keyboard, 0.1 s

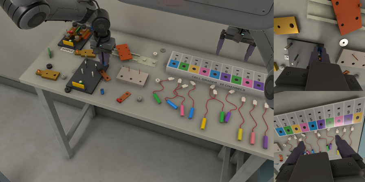R 374 634 718, 0 100 0, 94 0 -33, 94. L -125 778 818, 0 100 0, 94 0 -33, 12. Base. Camera 819, 2 77 64, 100 -2 0

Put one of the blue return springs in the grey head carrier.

L> f1 x3
